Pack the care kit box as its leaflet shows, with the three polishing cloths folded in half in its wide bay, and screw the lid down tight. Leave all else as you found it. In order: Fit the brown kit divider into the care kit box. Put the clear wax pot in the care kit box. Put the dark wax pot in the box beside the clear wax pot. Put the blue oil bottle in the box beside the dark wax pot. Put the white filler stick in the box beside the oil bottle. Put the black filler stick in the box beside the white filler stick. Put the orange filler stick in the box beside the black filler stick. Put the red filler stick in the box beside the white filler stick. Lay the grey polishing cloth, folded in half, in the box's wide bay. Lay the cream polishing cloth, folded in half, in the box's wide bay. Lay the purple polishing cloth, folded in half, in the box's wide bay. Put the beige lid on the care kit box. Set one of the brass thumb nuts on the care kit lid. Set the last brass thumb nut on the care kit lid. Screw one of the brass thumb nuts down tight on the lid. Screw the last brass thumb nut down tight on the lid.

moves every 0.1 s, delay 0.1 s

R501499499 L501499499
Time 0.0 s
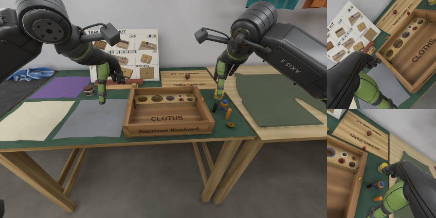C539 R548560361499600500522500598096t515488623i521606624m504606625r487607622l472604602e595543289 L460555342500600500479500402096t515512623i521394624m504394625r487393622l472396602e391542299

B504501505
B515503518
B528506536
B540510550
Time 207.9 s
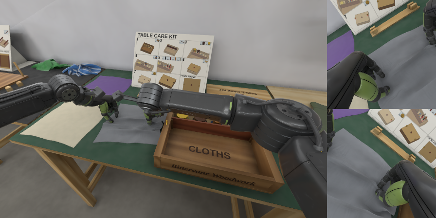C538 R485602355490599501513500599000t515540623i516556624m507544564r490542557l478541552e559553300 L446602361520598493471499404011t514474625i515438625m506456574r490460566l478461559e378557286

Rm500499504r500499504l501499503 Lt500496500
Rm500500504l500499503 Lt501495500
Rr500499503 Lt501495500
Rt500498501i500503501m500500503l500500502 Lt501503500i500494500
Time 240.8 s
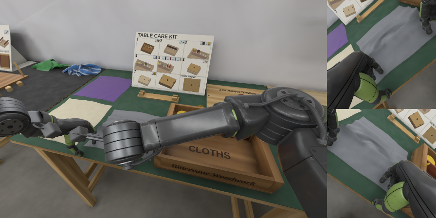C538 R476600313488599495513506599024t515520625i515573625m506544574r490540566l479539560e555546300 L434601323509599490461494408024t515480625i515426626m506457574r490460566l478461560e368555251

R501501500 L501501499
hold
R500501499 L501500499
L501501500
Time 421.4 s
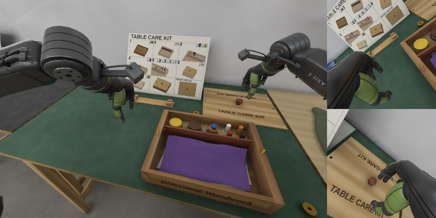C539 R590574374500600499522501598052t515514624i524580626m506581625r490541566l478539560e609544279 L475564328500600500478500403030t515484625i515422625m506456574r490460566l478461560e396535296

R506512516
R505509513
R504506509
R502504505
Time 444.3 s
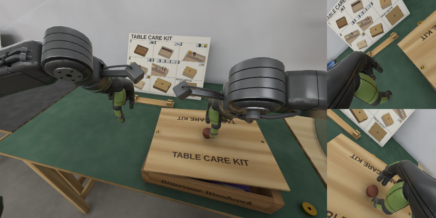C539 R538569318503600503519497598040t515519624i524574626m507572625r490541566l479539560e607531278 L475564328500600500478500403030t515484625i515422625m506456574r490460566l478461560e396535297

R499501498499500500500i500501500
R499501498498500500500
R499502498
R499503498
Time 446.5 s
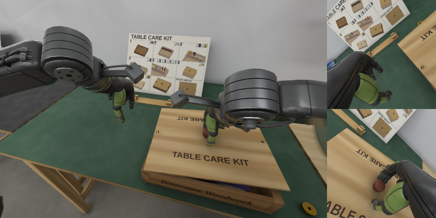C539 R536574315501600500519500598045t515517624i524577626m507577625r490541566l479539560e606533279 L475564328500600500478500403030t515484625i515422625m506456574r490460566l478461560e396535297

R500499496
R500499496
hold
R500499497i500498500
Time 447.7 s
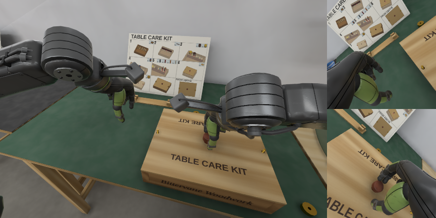C539 R536574312502600500519500598045t515517624i523576626m507577625r490541566l479539560e606533279 L475564328500600500478500403030t515484625i515422625m506456574r490460566l478461560e396535297

hold
R501496499 L503499502
R501492499i501500499 L506498505
R502487500 L509498510
R504484500i500501500e502486493 L513498514
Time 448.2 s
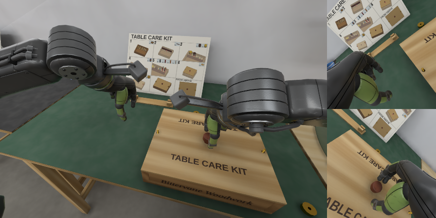C538 R533573316502600499520500598045t515517624i524576625m507577625r490541566l479539560e603533281 L473565334500600500476500403030t515484625i515422625m506456574r490460566l478461560e394536303

R511485497e509482485 L519499516
R518487494500499500500e516489481 L523499517
R524493492 L526499517
R526498491500499500500 L527500517
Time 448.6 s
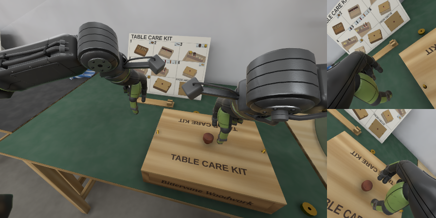C538 R538567314502600499520500598045t515517624i523577626m507577625r490541566l479539560e606528275 L482565342500600499476499403030t515484625i515422625m506456574r490460566l478461560e401535309

R526500490500499500500 L527500518
R526499490500499501500 L526499518
R526499490500499501500 L526499518
R526500490500499500500 L526499518
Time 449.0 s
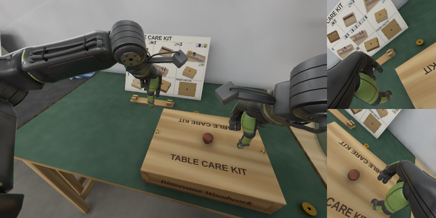C539 R553566307501600500517500599045t515517624i523577626m507577625r490541566l479539560e620530263 L496564347500600499478499403030t515484625i515422625m506456574r490460566l478461560e415532311

R525500490500498500500 L525500518
R526500491 L525500519e526496508
R526500491500499500500 L526499518
R525499490500499500500 L526498518
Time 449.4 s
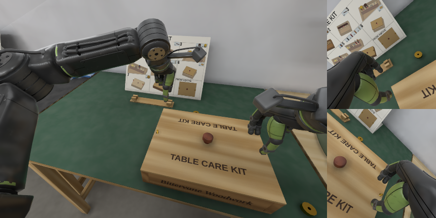C539 R564566304501600500515500599045t515517624i523577626m507577625r490541566l479539560e628535251 L507564356500600499478499403030t515484625i515422625m506456574r490460566l478461560e427531315

R525499490500499500500 L525500518
R525500491500499500500 L525500519
R525502491500499500500 L525501519
R525504490500499500500 L524504518
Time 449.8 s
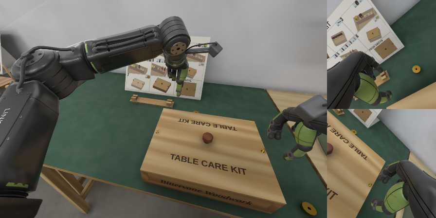C538 R577565300500600500514500599045t515517624i523577626m507577625r490541566l479539560e634538238 L520562365500600499477499403030t515484625i515422625m506456574r490460566l478461560e441529320

R523506490 L523507517501500500500
R521509491 L523510517
R520513491 L522513517
R519514491 L520515516
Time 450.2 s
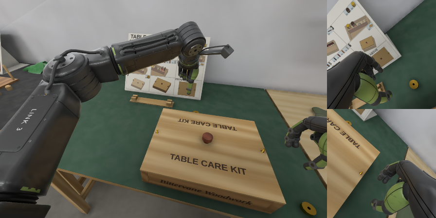C538 R587569297500600500513500599045t515517624i523577626m507577625r490541566l479539560e637544224 L531566373499600500477499403030t515484625i515422625m506456574r490460566l478461560e454531321

R517513492 L517513514
R514511493 L515511512
R511509494 L513509510
R509507495 L510507507
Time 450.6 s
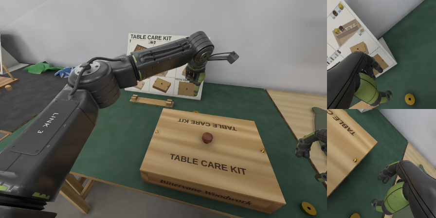C538 R595575293500600500513500599045t515517624i523577626m507577625r490541566l479539560e637548212 L539572380499600500477500403030t515484625i515422625m506456574r490460566l478461560e465535321

R506505497 L507505505
R504503498 L504503504
hold
hold
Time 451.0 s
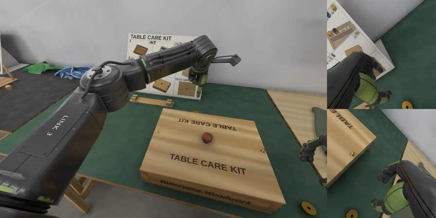C538 R598577292500600500513500599045t515517624i523577626m507577625r490541566l479539560e636549208 L542575382500600500477500403030t515484625i515422625m506456574r490460566l478461560e471537320

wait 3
R498498499
L498499500
hold
hold
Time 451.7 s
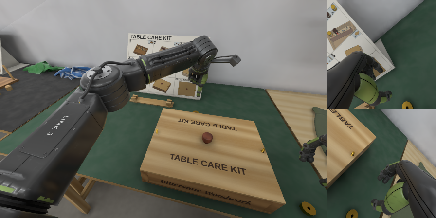C538 R597577292500600500513500599045t515517624i523577626m507577625r490541566l479539560e636549208 L542575382500600500477500403030t515484625i515422625m506456574r490460566l478461560e471537320

R499499500
B499500500
B490500500
B476500499
B464500499
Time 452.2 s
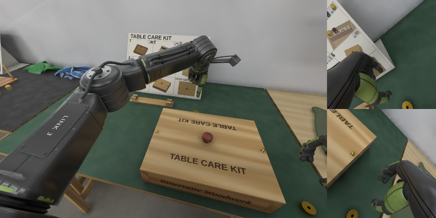C538 R597577292500600500513500599045t515517624i523577626m507577625r490541566l479539560e636549206 L542575382500600500477499403030t515484625i515422625m506456574r490460566l478461560e470537319

B462500499
B470500499
B487500500
hold
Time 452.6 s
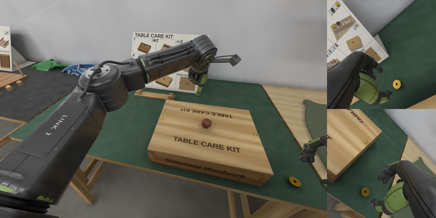C539 R593582292501600501514499599045t515517624i523577626m507577625r490541566l479539560e632555208 L538579382500600501477501403030t515484625i515422625m506456574r490460566l478461560e466543321

hold
hold
hold
hold
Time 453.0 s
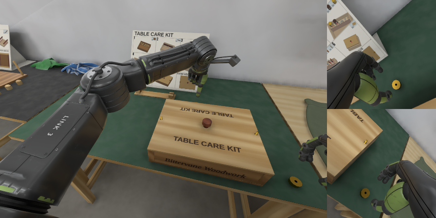C539 R597582297500600500513500599045t515517624i523577626m507577625r490541566l479539560e636553212 L541580387500600500477499403030t515484625i515422625m506456574r490460566l478461560e470542323

hold
hold
hold
hold
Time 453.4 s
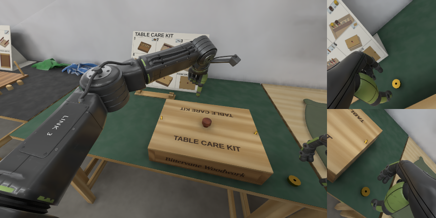C539 R597582298500600500513500599045t515517624i523577626m507577625r490541566l479539560e636554213 L541580387500600500478500403030t515484625i515422625m506456574r490460566l478461560e470542324

hold
Rt500497501i500504501m499495498
Rt500488501i497514501m498480487
Rt500478500i495520500m499472472
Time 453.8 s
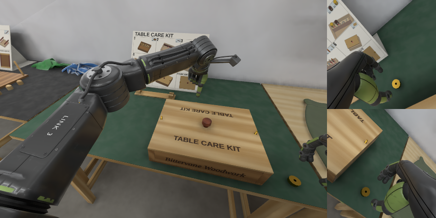C539 R597582297500600500513500599046t515516624i523578626m506576625r490541566l479539560e636554213 L541580387500600500477500403030t515484625i515422625m506456574r490460566l478461560e470542324

Rt500476498i494523497m500473458
Rt500481498i494516497m502486464
Rm501495478
hold
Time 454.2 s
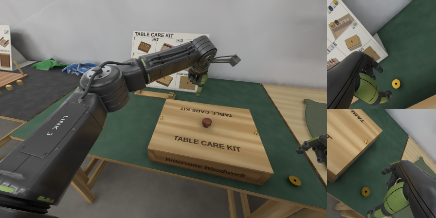C539 R597582297500600500513500599067t515491624i517603624m506544583r490541566l479539560e636554213 L541580387500600500477500403030t515484625i515422625m506456574r490460566l478461560e470542324

Rm500500497
Rt500508502i500495502 Lt501498500
R499500500t500514502i500489502m500500499 L499500500t501493499i500505500l500500499
R499501500500501500500t500515501i500489501 L499502500500501500500t500498500i499502500l501500500
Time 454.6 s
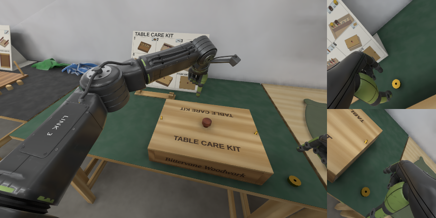C539 R597582297500600500513500599070t515489623i515605624m506544575r490541566l479539560e636554213 L541580387500600500477500403030t515484625i515422625m506456574r490460566l478461560e470542324

R498504500500502500500t500511500i500487500 L498504500500503500500t500494499i500505499l501500499
R497506500500502500500t500509500i500489500 L498506500500504500500t500502500i499500500l500501500
R498506500500502500500t500512500i500488500 L498507501500504500500t500501500i500499500
R498507500500503500500t500513500i500488500 L498508501500504499500i500499501
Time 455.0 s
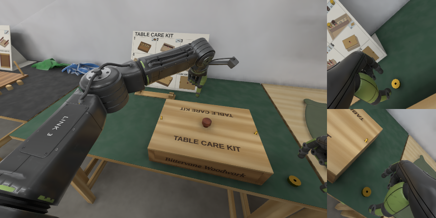C539 R596584298500600500515500599046t515505625i515589625m506544575r490541566l479539560e636554213 L541582387500600500474500403022t515479624i515426625m506457574r490460566l479461559e469543325

R498508500500503500500t500505500i500494500 L499508501500505499500
R497507501500502500500t500502500i500496500m500500499r500500499l500500499 L499508500500505500500
R498507501501503500500t500501500i500497500m500499500r500499500l500501500 L498508501500504500500
R498507500500503500500m500499500l501500500 L498508501500504500500
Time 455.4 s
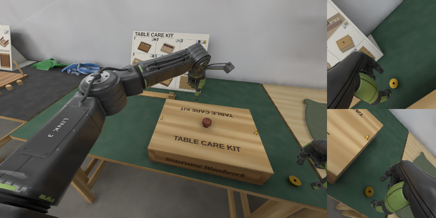C539 R596588298500600500519500598031t515515625i515578626m506544574r490541566l479539560e636554214 L541586388500600500467500406025t515481624i515425626m506457574r490460566l478461559e467546325

R499508499t500500499m500500501r500500501 L498508501500505500500
R499508500500501499500t500507499i500492499m500500499r500501499l500500499 L499508501500505500500
R499507500t500501500i500499500m500501500r500501500l499500500 L499508500500503499500
R498507500t500505499i500495499m500500499r500500499l500500499 L499508500500502499500
